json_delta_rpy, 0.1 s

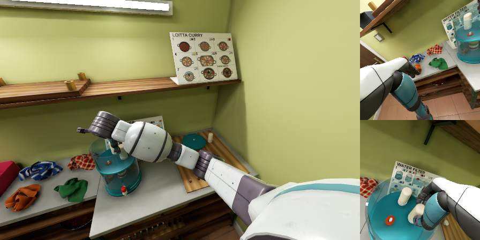R 725 -72 284, 8 7 -99, 82 -57 3, 34, tips 21 29 153, 34 82 154, 9 84 154. L 550 372 287, 0 0 -100, -100 0 0, 119, tips 21 13 152, 30 -130 154, 6 -130 154. Base. Head -33 31. Camera 118 -49 761, 72 -47 -52, -55 -84 0

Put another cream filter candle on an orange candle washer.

{"right": {"position": {"x": 0.0, "y": 0.0, "z": 9.3}, "grip": 0.36, "thumb": {"thumb_x": -0.1, "thumb_y": -1.3, "thumb_z": 0.0}}}
